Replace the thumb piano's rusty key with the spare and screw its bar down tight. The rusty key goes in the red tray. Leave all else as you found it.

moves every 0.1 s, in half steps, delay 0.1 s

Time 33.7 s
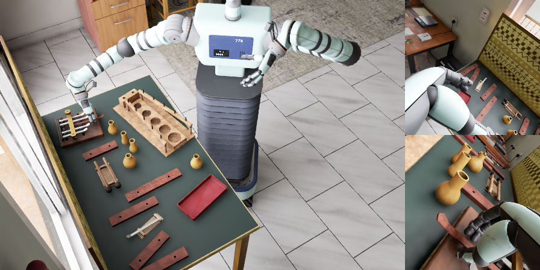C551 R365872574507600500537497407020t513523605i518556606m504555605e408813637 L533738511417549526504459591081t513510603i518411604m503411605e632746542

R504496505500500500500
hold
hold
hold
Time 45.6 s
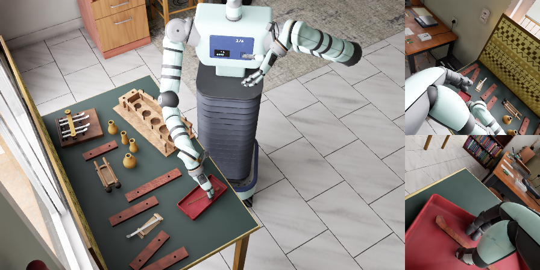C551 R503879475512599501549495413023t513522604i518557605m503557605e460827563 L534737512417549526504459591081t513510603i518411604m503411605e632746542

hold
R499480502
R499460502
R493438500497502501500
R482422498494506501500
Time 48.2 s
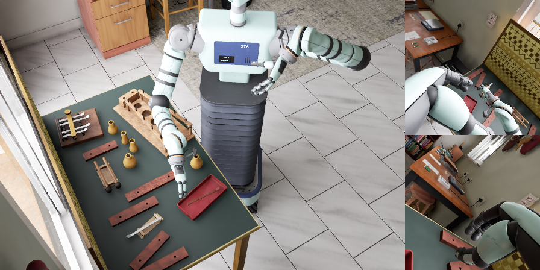C551 R480845452502591458513458410023t513522604i518557605m503557605e450832561 L543737499416549523501460591081t513510603i518411604m503411605e639746534

B551530520
B554532521
B556533522
B557534523
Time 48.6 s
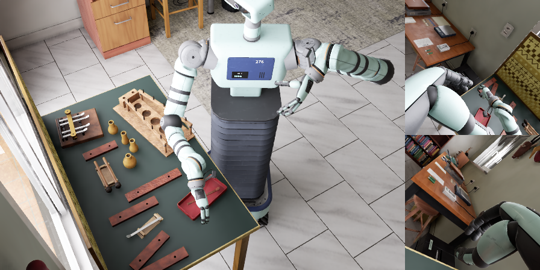C551 R501846425505591458518458411023t513522604i518557605m503557605e464832533 L562738475415549518495459591081t513510603i518411604m503411605e654746518

B558535523
B557534522
B554532521
B549529520
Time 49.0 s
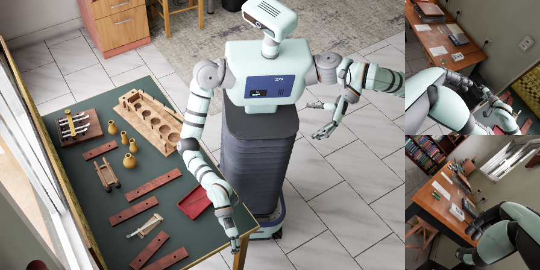C551 R527846396508591459525458413023t513522604i518557605m503557605e482832502 L585738451414549512489459591081t513510603i518411604m503411605e673746500

R497494506 B544526518
B538522515
B531518512
B523514509
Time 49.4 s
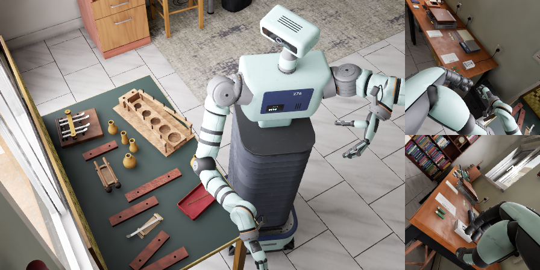C551 R549846375510591459529458414023t513522604i518557605m503557605e501832476 L604738433413549507484459590081t513510603i518411604m503411605e692746485

B515509506
hold
hold
hold
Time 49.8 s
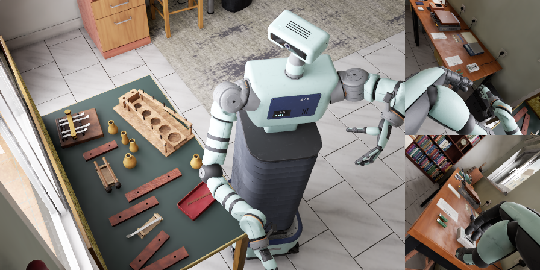C551 R554846371510591459530458414023t513522604i518557605m503557605e504832471 L607738430413549506483459590081t513510603i518411604m503411605e695746483

hold
hold
hold
hold
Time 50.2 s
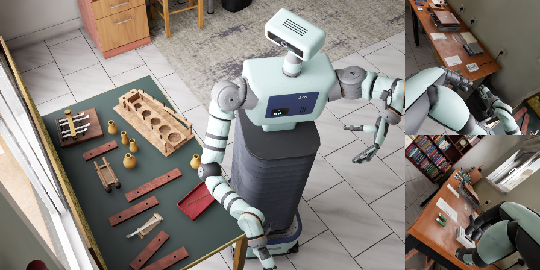C551 R553845372510591459530458414023t513522604i518557605m503557605e504832471 L606737431413549506483460590081t513510603i518411604m503411605e695746483

hold
hold
R474498517500516494500 L497496506
R452500531502532490500
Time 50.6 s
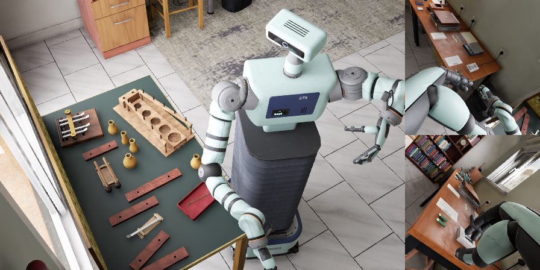C551 R551846373510591459526458413023t513522604i518557605m503557605e504833473 L607737430413549506483460590081t513510603i518411604m503411605e695746483

R439502538500540489500
R435504539500544489500
R433504540500546489500
R433504540499546487500
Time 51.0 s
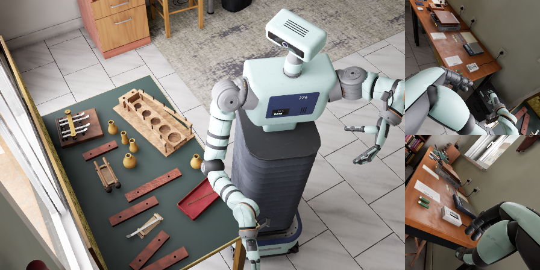C551 R539847380506590457498457410023t513522604i518557605m503557605e507840482 L607737430413549506483459590081t513510603i518411604m503411605e695746483

R432504539499546487500e511520543
R430504540499546487500e488512534
R430504540497546486500e490510532
R433504540497546486500e497510531
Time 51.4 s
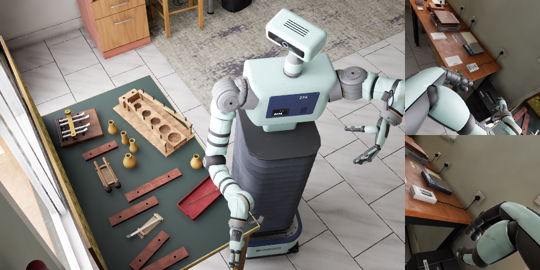C551 R523848389500589455460459418023t513522604i518557605m503557605e509845494 L607738430413549506483459590081t513510603i518411604m503411605e695746482

R433504540496544487500e493506527
R433504540496544487500e490506524
R432504542494546486500e497506523
R430502540496546484500e500506520
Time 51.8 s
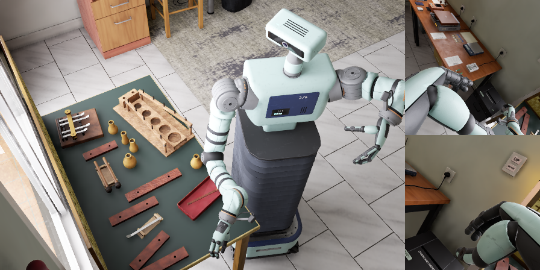C551 R508849398494588453431462438023t513522604i518557605m503557605e507847500 L607738430413549506483459590081t513510603i518411604m503411605e695746482

R432502539497546483500e503504514
R433502540497544483500e500502508
R432500539499544484500e494500503
R432500539502544484500e493496496
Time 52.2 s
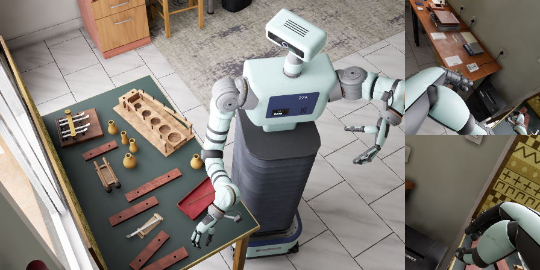C551 R495850405490588453413470462023t513522604i518557605m503557605e507847503 L607738430413549506483459590081t513510603i518411604m503411605e695746482

R432498539504544482500e500496489
R432498539506546480500e510498482
R430498540507548482500e521498473
R428496540509550483500
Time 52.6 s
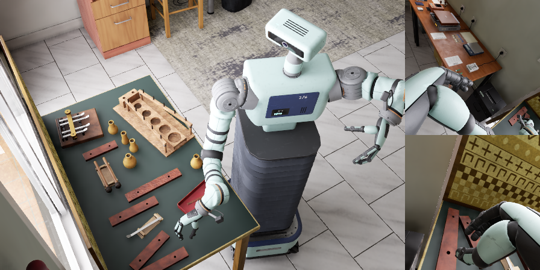C551 R478850414488591461401486497023t513522604i518557605m503557605e508847500 L607738430413549506483459590081t513510603i518411604m503411605e695746482

R426496542509550483500
R425498543510552485500
R425500543510552485500
R426502542509552486500e500480446
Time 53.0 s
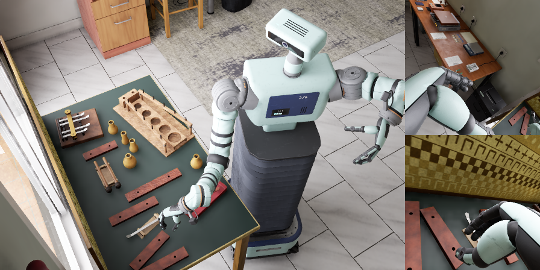C551 R461851424487595472406497534023t513522604i518557605m503557605e514844490 L607738430413549506483459590081t513510603i518411604m503411605e695746482

R425508543509552489500e488476450
R423516542510554490500e482474453
R425530543509554492500
R426542542507552493500
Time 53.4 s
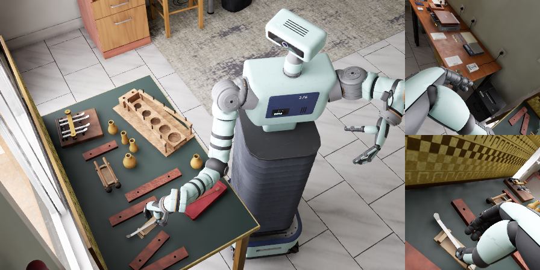C551 R447854432486597482423501564023t513522604i518557605m503557605e511840482 L607737430413549506483459590081t513510603i518411604m503411605e695746483

R439540535506544494500
R456534526506532497500
R476518515503518500500
R493502507500506500500
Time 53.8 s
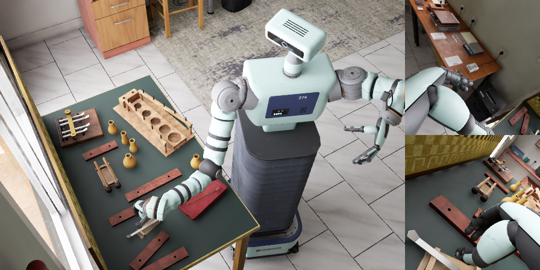C551 R434863439486599491446500584023t513522604i518557605m503557605e504835476 L606738430413549506483459590081t513510603i518411604m503411605e695746483

hold
R501496501
R501500499501500499500
R504512493507498493500
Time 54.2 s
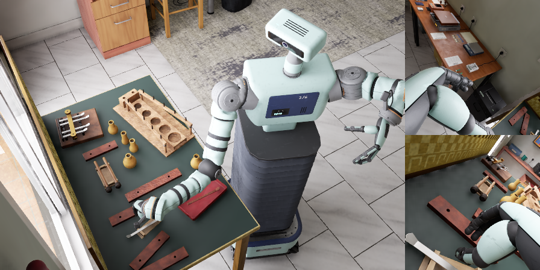C551 R435863439486599491446500584023t513522604i518557605m503557605e504835476 L607737430413549506483459590081t513510603i518411604m503411605e695746483

R506526486513496487500
R507534485514496486500
R509536486511498486500
R506536492506498492500
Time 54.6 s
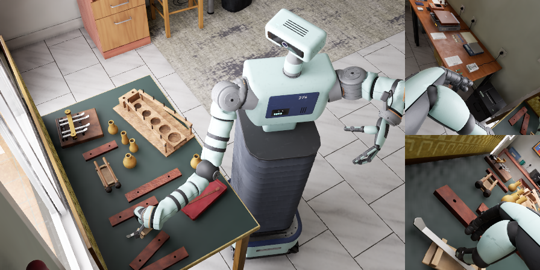C551 R436871435496600501444497583023t513522604i518557605m503557605e501831471 L606738430413549506483459590081t513510603i518411604m503411605e695746483

R503534497503498497500
R501526501501500499500
R500516503
R501508501
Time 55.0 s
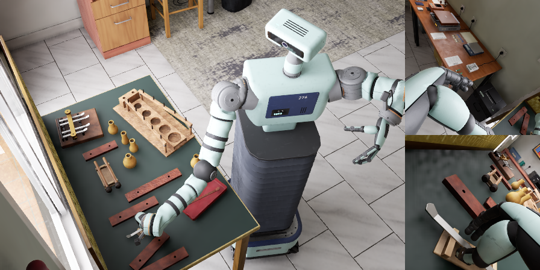C551 R437877435498600502444497583023t513522604i518557605m503557605e499830471 L607737430413549506483459590081t513510603i518411604m503411605e695746483

hold
hold
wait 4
R503496503
hold
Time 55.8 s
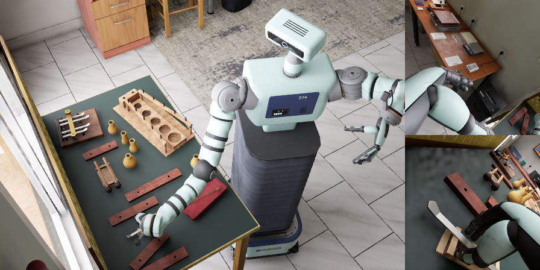C551 R437878435498600502444497583023t513522604i518557605m503557605e500831472 L606737430413549506483459590081t513510603i518411604m503411605e695746483

R501496501
hold
Rt500502500i500498500m500498500
Rt500504500i500495500m500495500
hold
Rt500504500i500495500m500495500
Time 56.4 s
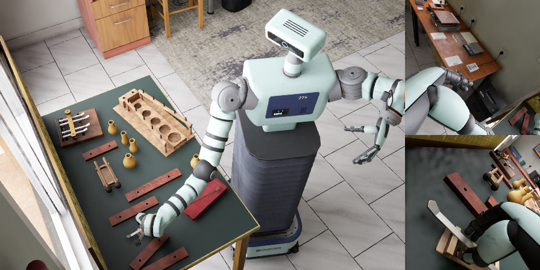C551 R437878435498600502444497583017t513524604i518554605m503554605e500831472 L607738430413549506483459590081t513510603i518411604m503411605e695746483

Rt500504500i500495500m500495500
Ri500495500m500495500
Rt499504500i500495500m500495500
Rt499499500i500494500m500495500
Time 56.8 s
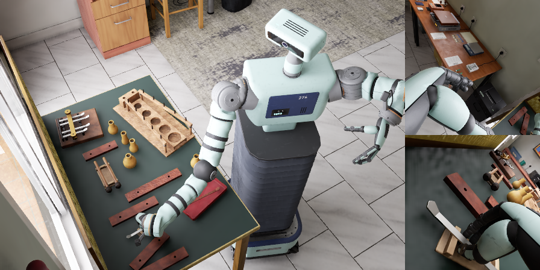C551 R437878435498600502444497583009t513528604i518549605m503549605e500831472 L607738430413549506483459590081t513510603i518411604m503411605e695746483

Rt500502499i500498499m500500499
Rt501507498i500497498m500499499
Rt501512497i500497498
Rt501510497
